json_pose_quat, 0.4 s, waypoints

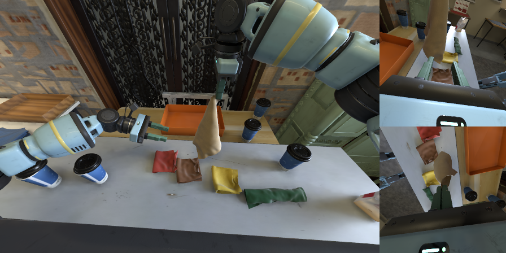R 546 -74 401, -1 1 -100, 100 0 -1, 2. L 502 126 240, 4 -94 -35, -100 -5 0, 45. Base. Head 3 45. Camera 161 4 630, 71 4 -71, 5 -100 0
{"right": {"position": [0.546, -0.074, 0.401], "rotation": [0.004, -0.708, -0.706, 0.000], "gripper": 0.002}, "left": {"position": [0.502, 0.126, 0.240], "rotation": [0.397, 0.594, -0.566, 0.412], "gripper": 0.045}, "base": [0.000, 0.000, 0.000], "head": [0.054, 0.786]}

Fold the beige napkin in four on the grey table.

{"right": {"gripper": 0.005}, "left": {"position": [0.502, 0.126, 0.239]}}
